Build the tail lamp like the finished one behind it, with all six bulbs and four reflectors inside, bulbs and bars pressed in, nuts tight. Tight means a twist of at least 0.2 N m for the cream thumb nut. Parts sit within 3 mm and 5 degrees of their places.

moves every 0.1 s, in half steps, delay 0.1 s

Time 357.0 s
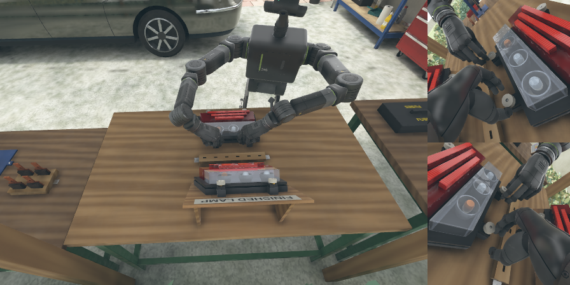C551 R497683397505600500600495500029t515525624i523568625m506569625r490540566l479539560e479638470 L540684400495600500600505504031t516477625i524431625m506431625r490460566l479461560e638630429

Ri501500500 L558498525t498497499
L531496542t499501500
L507498558t501503501
Ri502499500 L497498562i501514499
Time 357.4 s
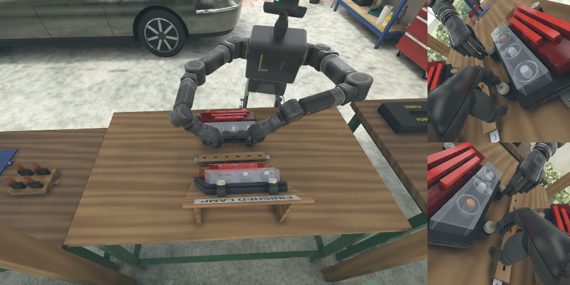C551 R497683397505600500600495500030t515525624i524570625m506569625r490540566l479539560e478637470 L546683405494600499600506505037t514475624i524419626m505427626r490460566l479461560e647628430

L468500545i500517498e469490499
L444502516i500508499m502512498
L447500483i500500499m501509498
L471500465t503499500i500497501m500502500
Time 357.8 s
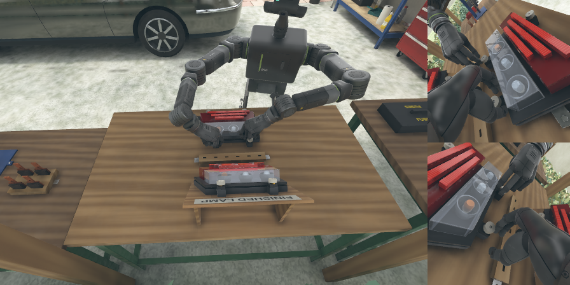C551 R497683397505600500600495500029t515525624i524568625m506569625r490540566l479539560e479638470 L539684409495600500600505504030t515478625i524434625m506432625r490460566l479461560e639628430

L494498452t501497499i500497500m500499500
Ri501500499 L504498448
L534498463t492490498i500499500
Ri501501500 L561498496t493488498e554498503
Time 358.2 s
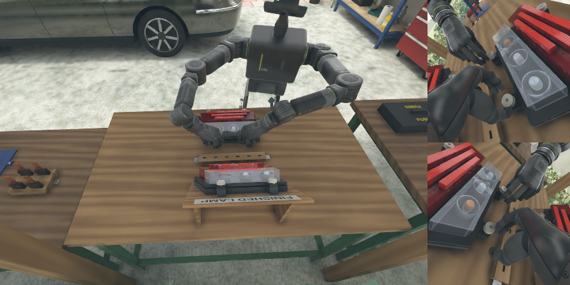C551 R497683397505600500600495500029t515525624i524569625m506569625r490540566l479539560e479638470 L540684400495600500600505504031t517477624i524431625m506431625r490460566l479461560e638631429

L558498525t498497499
L529494544t499501500
L507498558t501502501i500508499
L499498561i500515498
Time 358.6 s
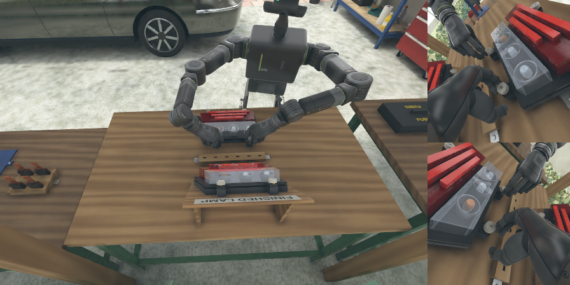C551 R497683397505600500600495500030t515525624i524571626m506569625r490540566l479539560e479637470 L546684405494600499600506505037t515475624i524419627m505426626r490460566l479461560e647628430

L468500545t500501501i499517498
L444500516i499508499m501512498
Ri501498499 L447500483i500499500m500510498e435512494
Ri502499500 L471500465t503499500m500502500
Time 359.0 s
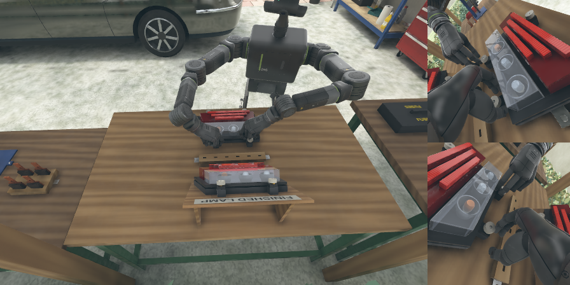C551 R497683398505600500600495500029t515525624i523569625m506569625r490540566l479539560e479637470 L539684409495600500600505504030t515478625i523434625m506432625r490460566l479461560e639628430

L494498452t501497499i501496500m500499500
L504498448
L534498463t492490498
L560498494t492488498
